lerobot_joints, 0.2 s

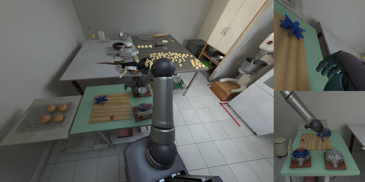R joints 17 48 8 93 -100 -37 45, 639 26 130, 25 11 -96, 57 78 24, 48, tips 15 15 124, 21 78 126, 4 78 126, -13 79 121, -28 81 109. Torso joints 751. Base. Camera 18 130 810, 64 -19 -74, -29 -96 0
{"j1.pos": 17.1, "j2.pos": 48.1, "j3.pos": 8.1, "j4.pos": 92.9, "j5.pos": -100.5, "j6.pos": -36.6, "j7.pos": 44.5, "grip.pos": 50, "thumb_x.pos": 15.0, "thumb_y.pos": 15.2, "thumb_z.pos": 124.1, "index_x.pos": 21.1, "index_y.pos": 78.2, "index_z.pos": 125.6, "middle_x.pos": 3.9, "middle_y.pos": 78.0, "middle_z.pos": 125.6, "ring_x.pos": -12.6, "ring_y.pos": 78.5, "ring_z.pos": 121.3, "little_x.pos": -27.6, "little_y.pos": 80.9, "little_z.pos": 109.4, "t1.pos": 751.2, "forward.pos": 0.0, "left.pos": 0.0, "turn_left.pos": 0.0}

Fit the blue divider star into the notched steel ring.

{"j1.pos": 8.3, "j2.pos": 48.5, "j3.pos": 7.9, "j4.pos": 90.0, "j5.pos": -104.9, "j6.pos": -33.3, "j7.pos": 47.8, "grip.pos": 50, "thumb_x.pos": 15.2, "thumb_y.pos": 15.4, "thumb_z.pos": 124.5, "index_x.pos": 21.1, "index_y.pos": 78.3, "index_z.pos": 125.5, "middle_x.pos": 3.6, "middle_y.pos": 78.2, "middle_z.pos": 125.8, "ring_x.pos": -12.6, "ring_y.pos": 78.7, "ring_z.pos": 121.3, "little_x.pos": -28.1, "little_y.pos": 80.3, "little_z.pos": 109.3, "t1.pos": 751.3, "forward.pos": -0.1, "left.pos": 0.2, "turn_left.pos": 0.0}
